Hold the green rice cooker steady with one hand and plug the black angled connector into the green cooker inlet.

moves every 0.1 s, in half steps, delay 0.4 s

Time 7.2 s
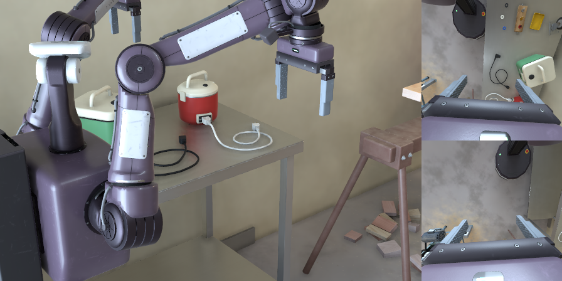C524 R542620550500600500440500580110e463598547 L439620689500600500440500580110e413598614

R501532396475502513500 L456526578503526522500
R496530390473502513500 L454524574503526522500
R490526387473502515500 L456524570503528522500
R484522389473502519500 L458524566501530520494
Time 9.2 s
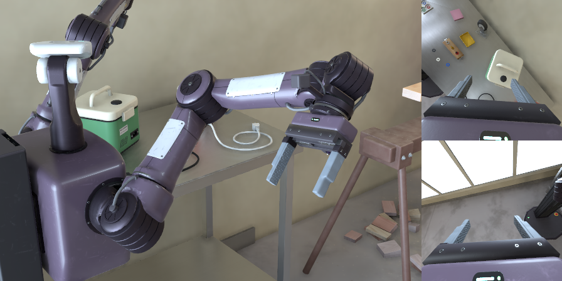C524 R529631484450567445441520578100e493623570 L413639737461590520520487597088e421605638

R441466527483516527500 L487524523498534506500
R440466539485518527496 L489524523500534504494
R441468555487520527500 L491524524500536504500
R440468567487522527496 L491524522498536504495
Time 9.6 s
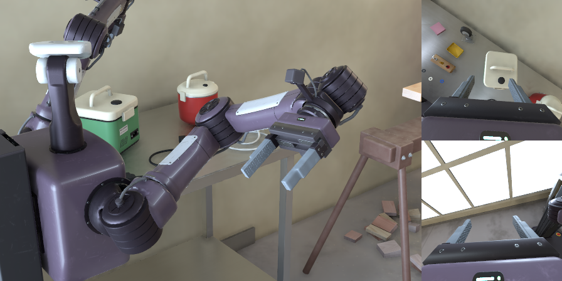C524 R517625483433546442444518580094e503641576 L410645745462588529546491589077e419605639

R442470579487524525500 L491524520498536502500
R443474589489524523497 L491522518500536502494
R449480595489524521500 L491522516500534502500
R453486600491524518497 L491524516500534500495e493502512
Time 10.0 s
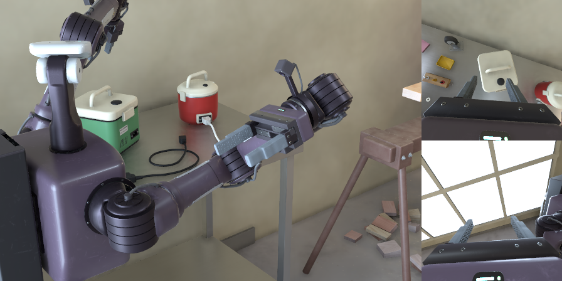C524 R504617492418524448451517585086e511664576 L407650751467587537568495573065e417604640

R457492602491524514500 L491524516500536500500e491502512
R458496604491524512497 L491524514500536502497
R458502604494524508500 L491524512500536502500
R461508602494522506497 L493524512500536500500
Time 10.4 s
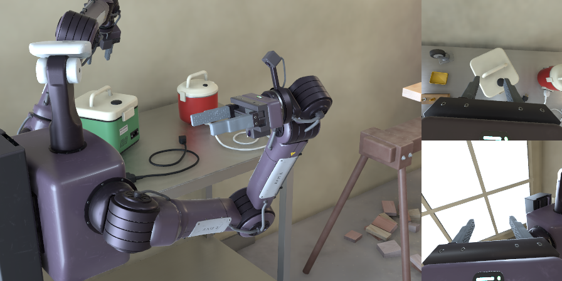C524 R491612512408504461462518591079e518691562 L406656755476587544585497552054e414603641

R461514600494522504500 L493524510502536500500
R461520600496522502497 L491526510502536500500
R461528598496522502500 L494524508502534500500
R463532598494522502497 L494526508502534500500
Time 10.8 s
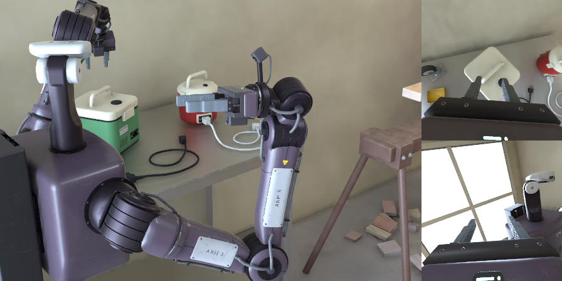C524 R482611535403493477476521595073e523702536 L404662759488587548596499527046e412603643

R465538596496524500500 L494526506502536500500
R467542594496526500497 L492528506502536500500
R469548593496526498500 L492526504502534500500
R471552591496526496497 L494524502502532500500
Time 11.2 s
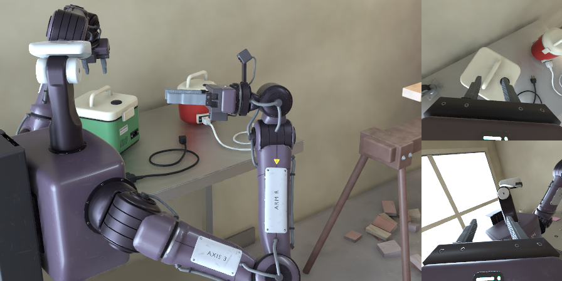C524 R474616558401490492489525596067e526695512 L403668762501586550600499499046e407604646

R473556589498526494500 L496518502502526500500
R471560587498526494500 L496514500502520500500
R474562585496526492500 L498506498502512500500
R476564585497526490500
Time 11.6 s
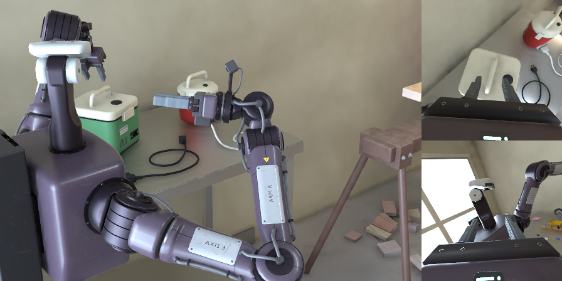C524 R466626580401489508505529596061e527682501 L401674763514586549596500473046e402605651

R476566583499524488500e510474531
R478566583499524488497e512480541
R478566583499524486497e511490549
R478570581499522486500e509492553
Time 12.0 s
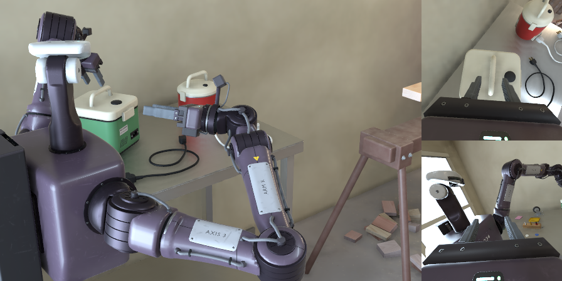C524 R460640600404493526523531592058e528675502 L401678764522585548591500458046e399606654

R480570579497522486500
R480570579497522484497 L500498496
R480570579499522484500 Le494502500
R482570577499524484500
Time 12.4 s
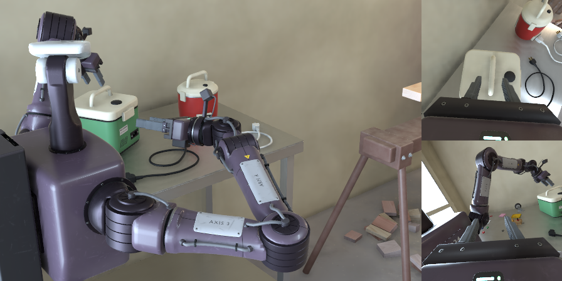C524 R455655619409500542540530587058e530672510 L401678764522585548591500458046e399606654

R482572577499524484500
R480572577499522484500
R482572577499522482500
R484572577499524482500e484508575
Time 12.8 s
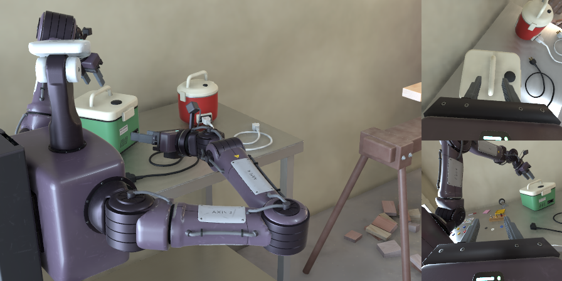C524 R450672637417510555556527579055e531672524 L401678764522585548591500458046e399606654

R484572575497524484500e478508579
R484572575497524484500e474514577
R484572575499524484500e468520576
R486572575499524482500
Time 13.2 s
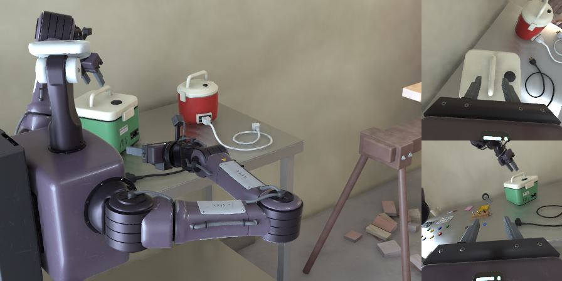C524 R445690654429520567570520568055e530675539 L401678764522585548591500458046e398606654

R486568571499524482500
R487564565499524484500
R487552553499520486500
R490534540501516488500
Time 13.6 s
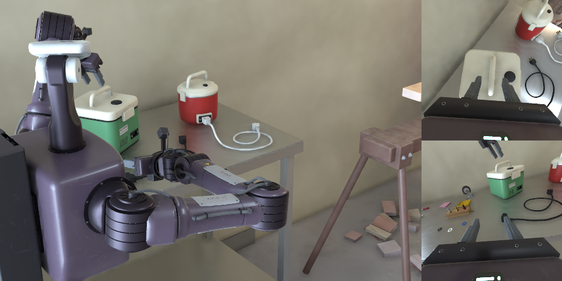C524 R441709673446531579584512553055e522680559 L401678764522585548591500458046e398606654

R495516520500510492500
R500500506
hold
hold
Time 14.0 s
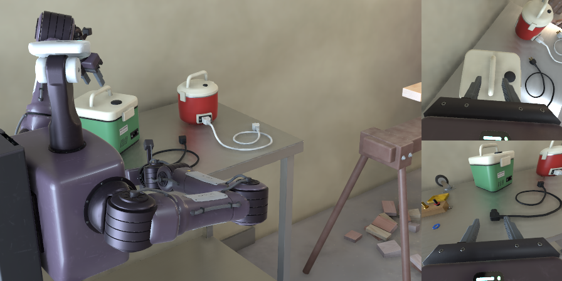C524 R438723685461537585591503541055e515684569 L401678764522585548591500458046e398606653

R498496498
hold
L498498496
R498496496 L498496494
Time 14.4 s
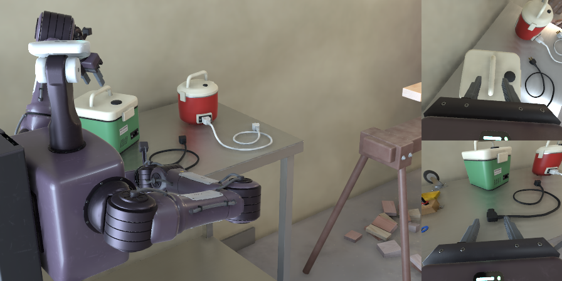C524 R437725688466538586593500537055e512685572 L401678764522585548591500458046e398606653

hold
hold
hold
R493506516500502500495 L504510506
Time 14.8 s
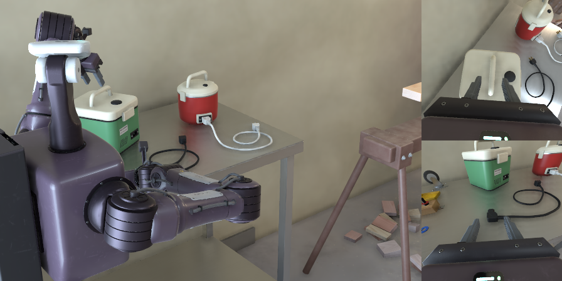C524 R437725688466538586593500537055e512685572 L401678764522585548591500458046e398606653

R486514533500502500491 L507524514
R486516537 L509530518500500498500
R488514531502502500500 L507528516
R489510523 L507522510
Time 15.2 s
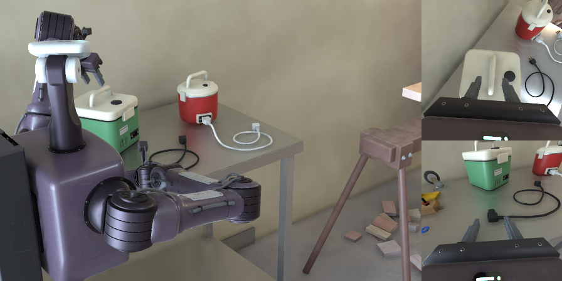C524 R437725688466538586593500536055e512685572 L401678764522585548591500458046e398605653

R491508520 L508518508
R493506520 L506516508
R493508518 L504516508
R493504510 L502510504
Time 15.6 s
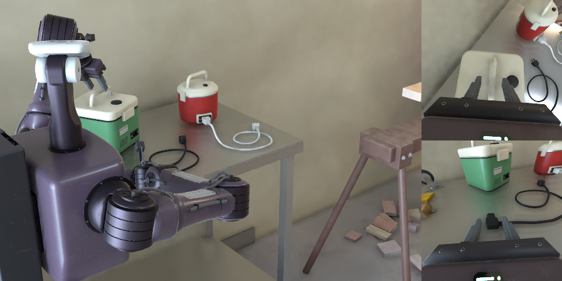C524 R434729696467538587594500535046e506687578 L403685768523585547591499458046e399609658

hold
hold
R500496496500500500460 L500496494500500500460
R500498498500500500460 L500498496500500500460
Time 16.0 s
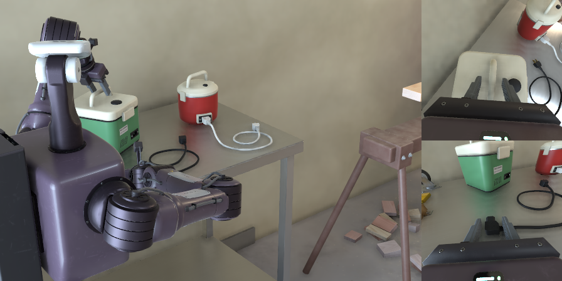C524 R432731701468537587594500535046e502688581 L404689771523585548591499458046e399611661

R500500498500500500460 L500498498500500500460
L500498498500500500460
R500498498500500500460 L500498496502500500472
hold
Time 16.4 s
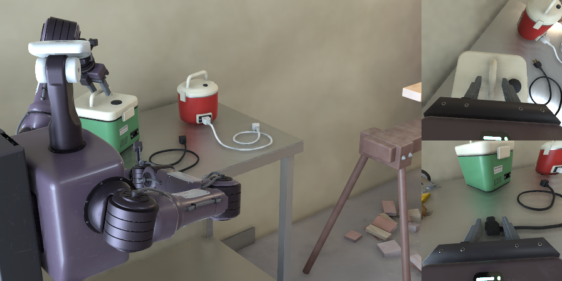C524 R432731701467537587594500535046e501688581 L404689770523585548591499458046e399611661

hold
hold
L498498496500500500500
hold
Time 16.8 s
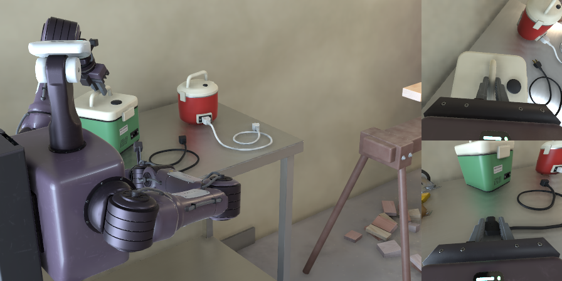C524 R432731701467538587594500535031e501688581 L404689771523585548591500458014e400611661

hold
R513490475 L501492480500504500500
R529480451500498500500 L504488460500510500500
R540470430500496500500 L507488436500518500500
R542464416502494500500 L510488422498520500500
R534462418502490500500 L510486422500520500500
R520464431500488500500 L510486426500522500500e519488473
R492478466500486498500 L510486428502522500500
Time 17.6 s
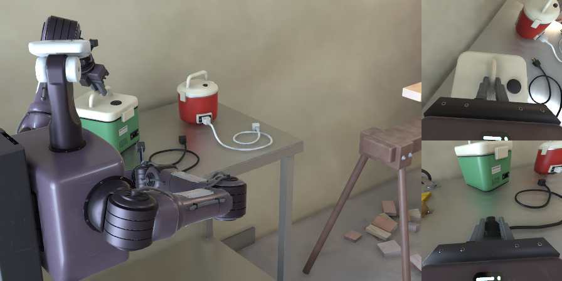C524 R435729697467538587594500535031e506687578 L405689768524584548589500455014e400610659

R470490500500484498500 L508488428500522500500e525492473
R474496509500490500500 L508488426500522500500e529496478
L508488426500520500500
L510488422500520500500
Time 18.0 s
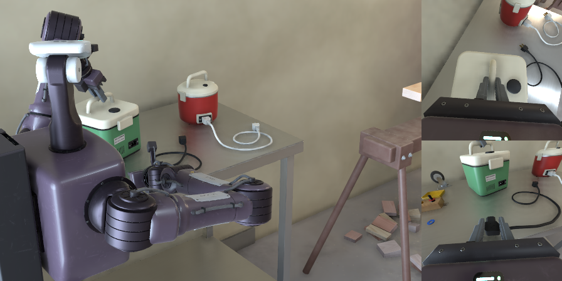C524 R443722680462537584591500541031e519682564 L407689752532585542581499441014e403605651

L508488422500520500500e527500479
L508488424500520500500e529502481
L508490428500520500500
L506490432500520500500
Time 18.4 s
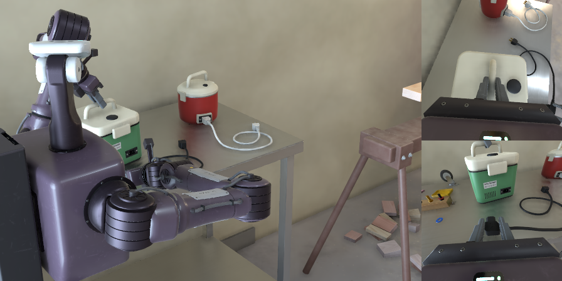C524 R438721681456538581588500548031e517681566 L409689738538585537570500428014e409603644

L503490436500518500500
L503494450500514500500
L504498464500508498500
L501498480500504498500
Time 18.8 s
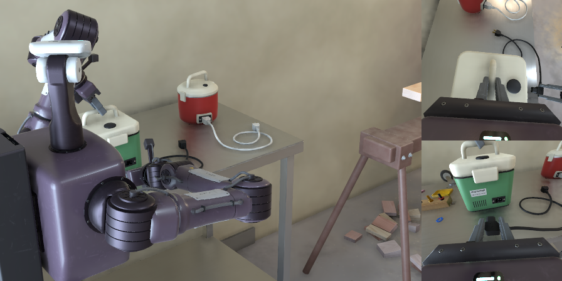C524 R439721681456538581588500548031e518681566 L412688722543585531558500418014e415602638

hold
hold
hold
hold
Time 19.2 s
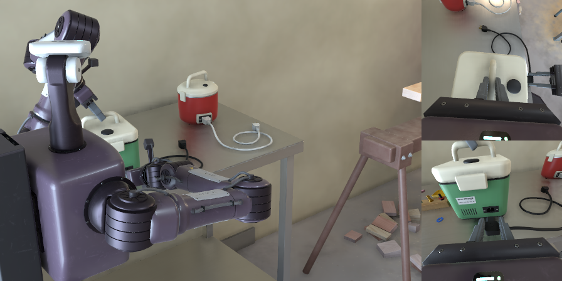C524 R438721681456538581588500548031e517681566 L413689712546585526548500412014e416602634

R500496494
hold
hold
R500498496
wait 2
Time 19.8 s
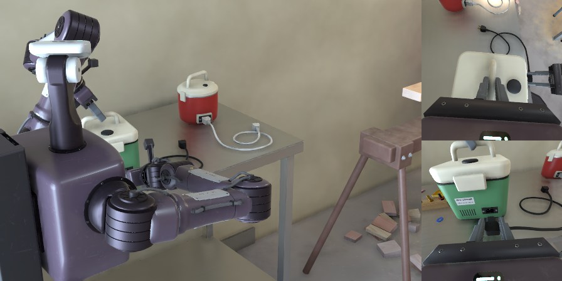C524 R438721681456538581588500548031e518681566 L413689712546585525548500412014e416602634

R494498506 L498498494
R487500515502498500500 L498502494
R483500519 L498504494
R487500517500500502500 L498506494
R491498510
hold
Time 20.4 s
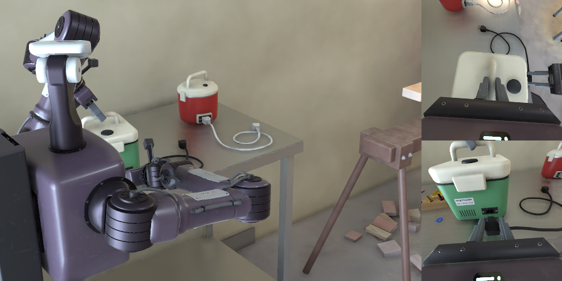C524 R438721682455538581588500548031e517681567 L413689712546585525548500412014e416602634

hold
hold
R496498504
R491498512
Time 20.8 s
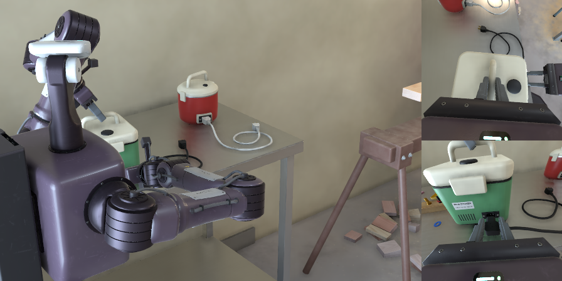C524 R436721686455537581587501549031e514682571 L413689712547585526548500412014e416602634

R489498511
R493498510
R494498508
R494496508
hold
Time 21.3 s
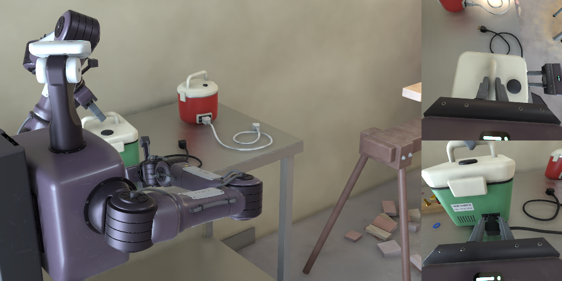C524 R434722687455537581587501549031e513682572 L413689712547585526548500412014e416602634

hold
hold
R496496504 L498506492
R494496508 L501506490
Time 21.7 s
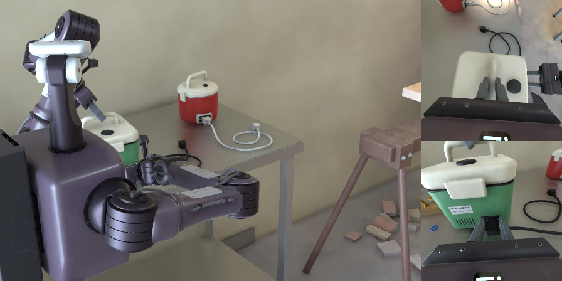C524 R433722689455538581587501549031e511683574 L413689712547585526548500412014e416602634

R491496512 L501506488
R491496512 L503506486
R491496512 L505506484
R489496515 L507506482
R487496517 L507508482
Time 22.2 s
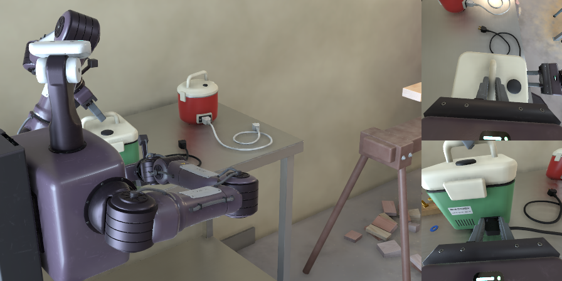C524 R433722690455538581587501549031e511682575 L413689712547584526548501412014e416602634

R485496519 L509508482
R485496523
R485496521 L509510482
R483496523 L511512483
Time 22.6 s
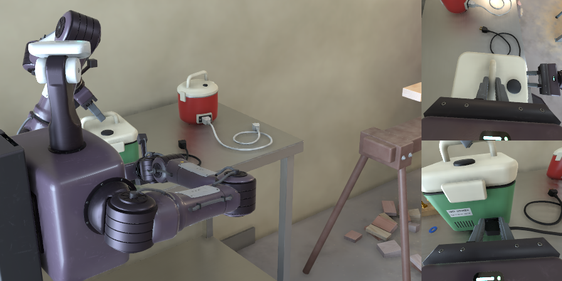C524 R433722691455539580587501549031e509682576 L413688711546584528550502413014e417602633

R483494523 L511514481
R500498498500500500500 L498500500500500500500
R500496494500502500500 L498502500
R498496496
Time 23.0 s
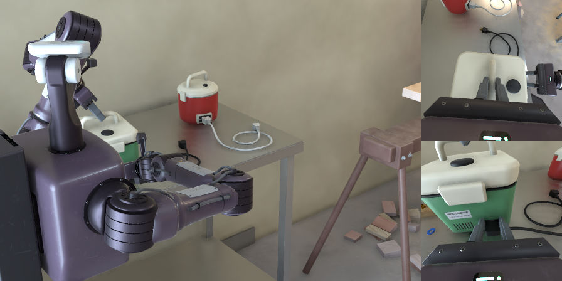C524 R432722693455539580587500549032e508682577 L413688710546584529550503414015e418602632

hold
R498496498502500500500 L503496488
hold
R496494498
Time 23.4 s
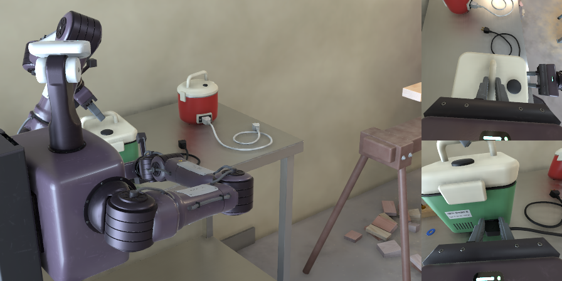C524 R432722693455538580587501549031e508682577 L412688712546584530551503414015e418602632

R496494496504500500500 L502500492
hold
R496494496502500502500 L503502490
hold
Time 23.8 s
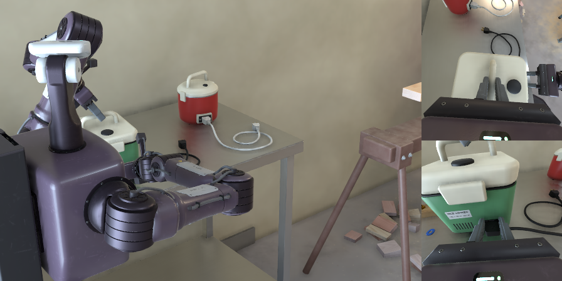C524 R432722693455539581587501548031e508682577 L413688711545584530551504414014e418602631

hold
hold
R498494494
R501494490
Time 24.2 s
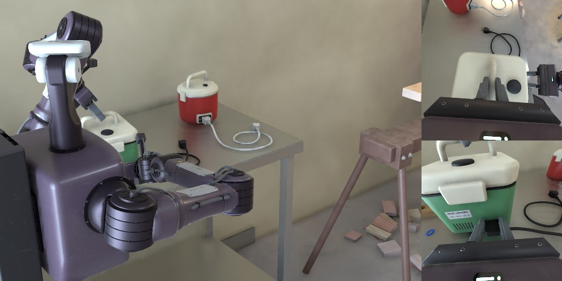C524 R432722693456538581588500548031e508683577 L413688711545584530551504414014e418602631

R503494488
R503494488
R503494488
R505496488
R500496496 L500496496500500500500
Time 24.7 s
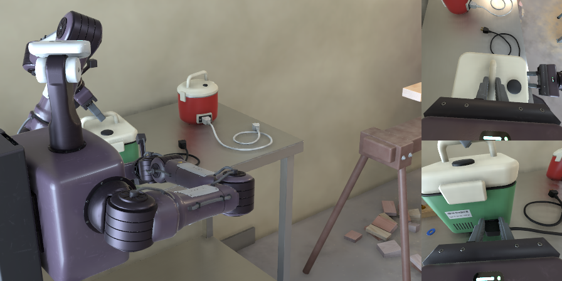C524 R432722692455538581588500548031e509683576 L413688711546584530550503414014e418602631

hold
hold
hold
hold
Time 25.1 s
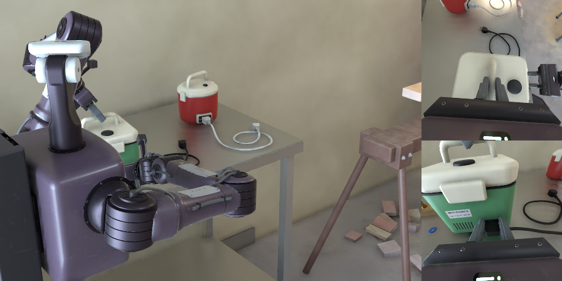C524 R432722691455538581588500548031e510683575 L413689711546584529550503413014e418602631

hold
R498496498502500500521
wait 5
R502500494
R509492480
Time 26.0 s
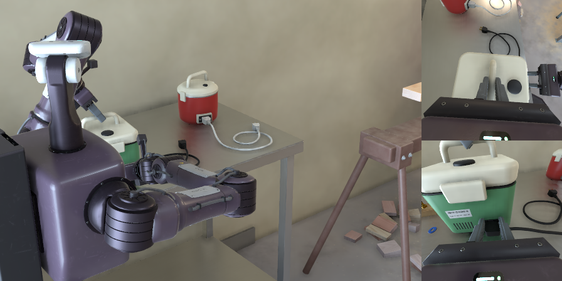C524 R432722691455538581588500548031e510683575 L413689711546584529550503413014e418602632

R518482465
R522476455
R520470453
R517458451
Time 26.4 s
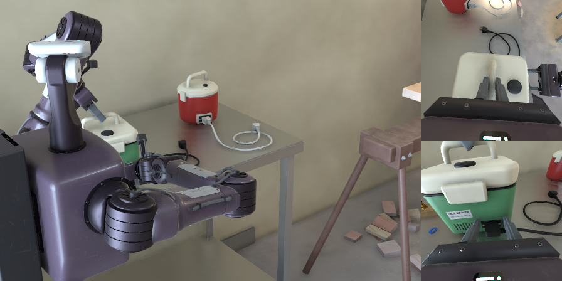C524 R432721691455537581588500548052e510683575 L413689711546584529550503413014e418602632

R513448451
R509440450
R506438454
R504448462
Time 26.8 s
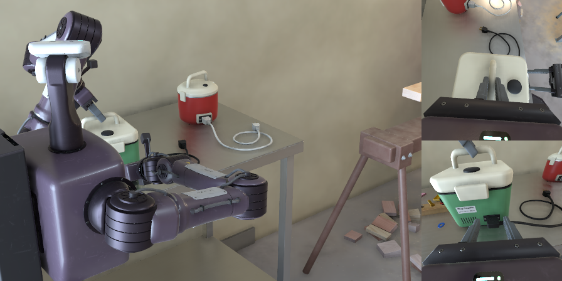C524 R437717683455537581588500548052e516680568 L413689711546584529550503413014e418602632

R501464474
R501480486
hold
hold
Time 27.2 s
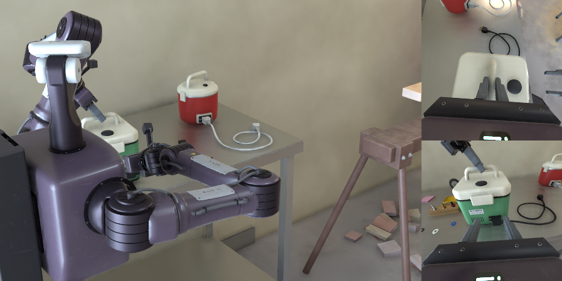C524 R439704672455537581588500548052e522674560 L413689711546584529550502413014e418602632

hold
hold
hold
R498500498
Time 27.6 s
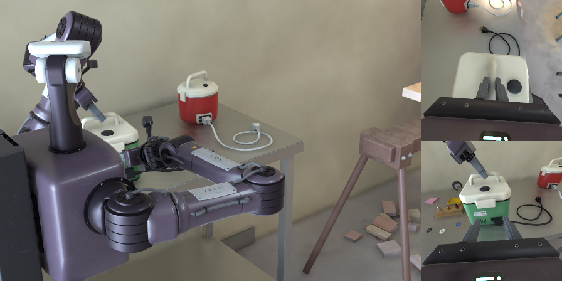C524 R440699669455537581588500548052e524671558 L413689711546584529550502413014e418602632

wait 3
L495496518502494500500
L494494540502486500500
L491494560502482500500
L489494565500480500500
L486494567500478500500
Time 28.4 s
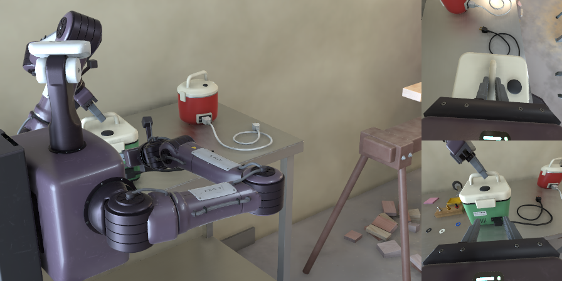C524 R439700669455537581588500548052e523671558 L413689711546584529550502413014e418602632

L488494567502478500500
R500498496 L488494567502478500500
L488494567502478500500e490510532
L489494565502478500500e488510529
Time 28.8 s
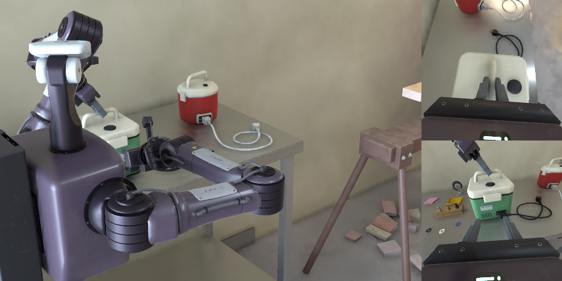C524 R439700669455537581588500548052e523671558 L412689722542584534560502420014e417603638

L487494565502478500500
L489490565500478500500
L489488565500478500500
L489488565502478500500
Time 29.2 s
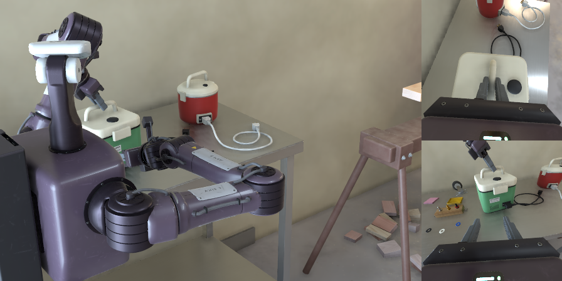C524 R439699669455537581588500548052e524671558 L410689737537584540572502430015e415606645

L489488561502478502500
L489488558502480502500
L489488552502482500500
L492490540504486500500
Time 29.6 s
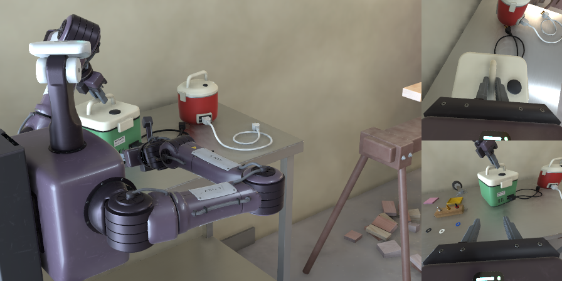C524 R439700669455537581588500548052e524671558 L408689753530584545582502443014e413609653

L495492526502490500500
L497494510502494500500
hold
hold
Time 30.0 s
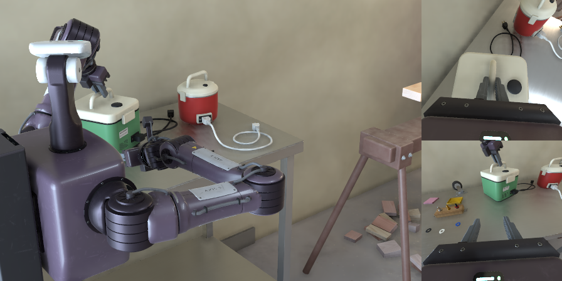C524 R440700669455537581588500548052e524671558 L406688766522584549590502456014e411613660

hold
L498496496
L498506498500500500531
hold
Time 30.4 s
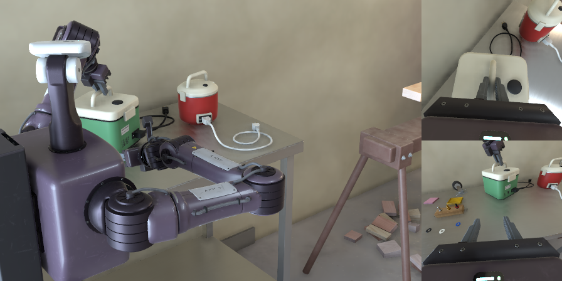C524 R439700669455537581588500548052e524671558 L405689771520584551592503460014e411615662

hold
hold
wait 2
L500494492
L497480486
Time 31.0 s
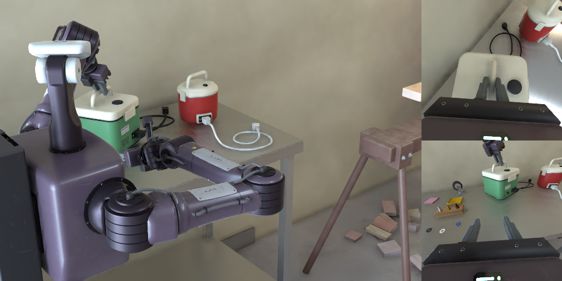C524 R439699669455537581588500548052e524671558 L405689771519584551592503460022e410616663

L493466480
L491456474e493478478
L490452469
L490450465
